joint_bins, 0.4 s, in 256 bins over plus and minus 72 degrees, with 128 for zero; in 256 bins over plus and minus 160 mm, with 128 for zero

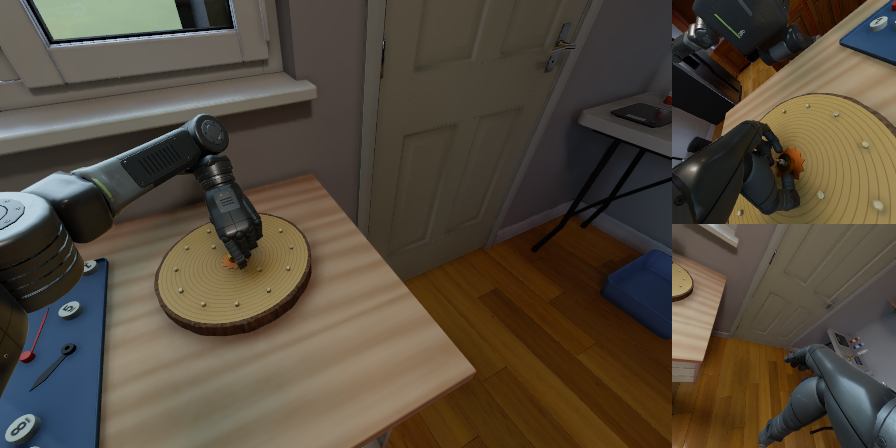R joints 169 81 -89 114 -72 115 -142, 300 -380 361, 1 0 -100, 100 0 1, 96, tips 15 -12 123, 21 106 124, 4 106 125, -13 107 122, -28 104 102. L joints 103 24 -98 42 127 -108 -124, 577 218 35, 0 0 -100, 82 58 0, 20, tips 18 -22 106, 17 -71 108, 7 -44 70, -10 -40 61, -22 -40 55. Torso joints 158. Base. Head 3 29. Camera 186 3 464, 75 5 -65, 5 -100 -1

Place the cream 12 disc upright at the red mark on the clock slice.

128 128 128 128 128 128 128 255 128 128 128 128 128 128 128 128 128 128 128 128 128 128 128 130 128 129 128 128 126 129 53 128 128 128 128 128 128 128 129 130 128 129 129 128 128 129 128 128 128 128 128 128
